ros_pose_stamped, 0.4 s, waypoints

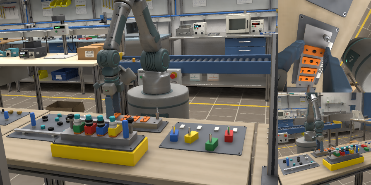R 396 -130 48, -14 3 -99, -98 15 14, 58. Base. Camera 1765 273 496, -95 -20 -25, -19 98 -6
pose: {position: {x: 0.3961, y: -0.1304, z: 0.0484}, orientation: {x: 0.649, y: -0.757, z: -0.056, w: 0.044}}
gripper: {position: 0.0584}
base: {forward: 0.0000, left: 0.0000, turn_left: 0.000}

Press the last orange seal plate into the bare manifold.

pose: {position: {x: 0.3963, y: -0.1305, z: 0.0411}, orientation: {x: 0.649, y: -0.757, z: -0.059, w: 0.049}}
gripper: {position: 0.0487}
base: {forward: 0.0001, left: -0.0001, turn_left: 0.000}
